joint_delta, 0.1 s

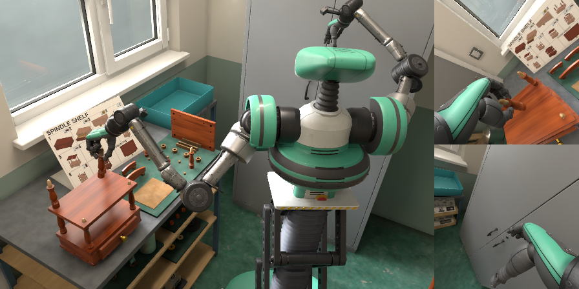R joints 113 37 -74 79 -103 94 -140, 556 -169 570, 0 0 -100, 100 0 0, 96, tips 15 -12 123, 21 106 124, 4 106 125, -13 107 122, -28 104 102. L joints -41 33 102 111 45 -96 -7, 14 723 358, -15 14 -98, -54 -84 -4, 15, tips 17 -36 122, 23 -68 124, 4 -64 123, -10 -40 66, -22 -39 60. Torso joints 365. Base. Camera -998 390 1112, 82 -4 -57, -3 -100 3

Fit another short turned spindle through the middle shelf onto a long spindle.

L486507577433507484473485t500493498i500504499m500503499r500500500l500500500 B500500500
